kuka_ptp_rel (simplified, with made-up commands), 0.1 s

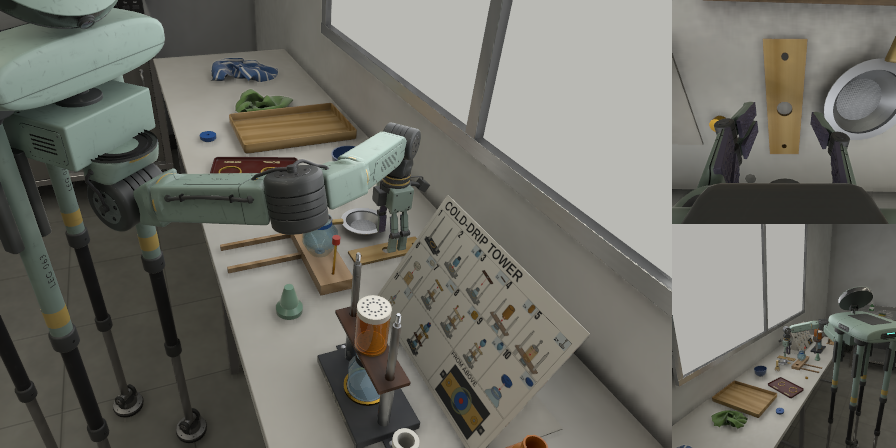R joints 5 105 -97 92 -75 83 40, 640 358 51, 0 0 -100, -71 70 0, 69. Torso joints 610. Base. Camera 903 -628 785, -31 76 -57, 92 40 4

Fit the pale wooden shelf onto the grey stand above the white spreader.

PTP_REL {A1 -0.05, A2 -0.20, A3 -0.21, A4 0.06, A5 -0.22, A6 -0.22, A7 0.08}
